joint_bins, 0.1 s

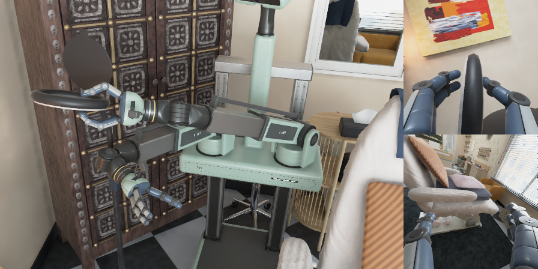R joints 25 97 152 73 -91 -12, 666 -205 1092, 42 86 -29, 89 -33 32, 126, tips 0 -75 146, 12 74 147, -12 74 147. L joints -36 112 248 71 -29 102, 656 -409 1387, 43 -88 18, -32 4 95, 35, tips 0 26 145, 12 -26 146, -12 -26 146. Torso joints 570. Camera 1454 57 1772, -87 -17 -47, -21 98 3

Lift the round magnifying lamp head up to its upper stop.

128 128 128 128 128 128 255 128 128 128 128 128 128 128 128 128 128 128 128 128 128 128 78 128 128 128 128 128 128 128 128 128 128
